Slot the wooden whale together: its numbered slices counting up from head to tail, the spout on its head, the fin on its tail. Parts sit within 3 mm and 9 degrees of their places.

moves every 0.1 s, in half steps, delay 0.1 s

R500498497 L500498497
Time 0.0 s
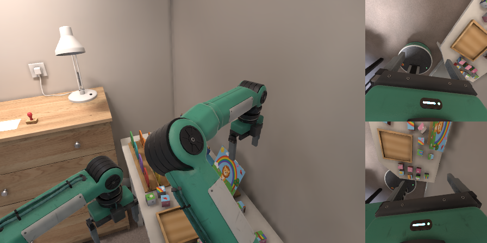C531 R549637432500600500577500564110e496575356 L451661374500600500578500563110e386619307

R500494497 L500496497
R500488497e497492503 L500488497e500492500
R500478497e497480503 L500478497e499482501
R499466496e497470503 L500468497e499470501
R499458496e497464503 L500460497e500464500
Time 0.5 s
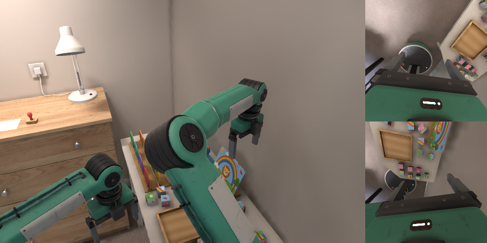C531 R549634432500600500577500564110e496573356 L451659374500600500578500563110e386616307

R500448497e499460501 L500450497e500456500
R500444497e500458503 L500444497e501456501
R501446496e500458503 L500446497e501456501
R500452497e499458501 L500452497e500458500
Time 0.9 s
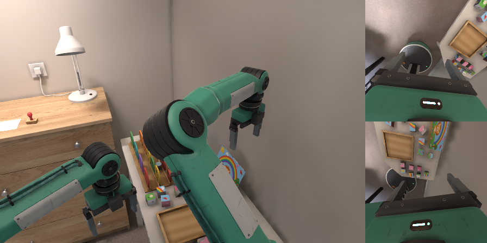C531 R549624432500600500577500564110e496564356 L451650374500600500578500563110e387607307

R500456497e499460501 L500456497e500460500
R500458497e497462503 L500458497e499462501
R500456497e497460503 L500456497e499460501
R499454496e497458503 L500454497e499458501
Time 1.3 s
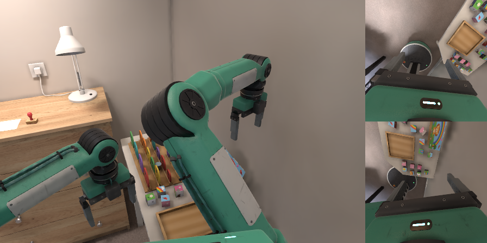C531 R549615432500600500577500564110e496555356 L451640374500600500578500563110e387598307

R499452496e499458501 L500454497e500458500
R500454497e497460503 L500456497e500460500
R500456497e499460504 L499456496e499460501
R500454497e499458504 L500454497e499460501
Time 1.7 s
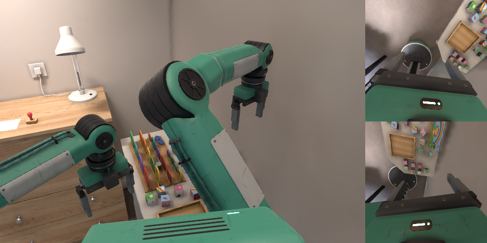C531 R549606432500600500577500564110e496546356 L451631374500600500578500563110e387589307

R501454496e497458503 L500454497e499458501
R501450496e497458503 L501452496e500456500
R499452496e497458503 L500454494e500458500
R499454496e499458501 L499454496e500460500
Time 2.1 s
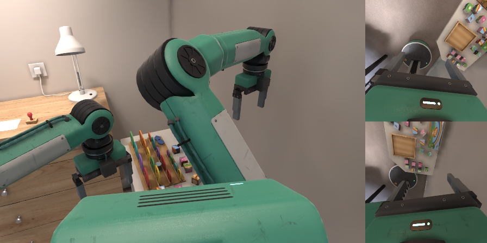C531 R549596432500600500577500564110e496536356 L451621374500600500578500563110e387579307

R500456497e500460503 L500456497e499460501
R500458497e499462504 L500458497e499460501
R500458497e497462503 L500458497e499462501
R499458496e497460503 L500458497e499462501
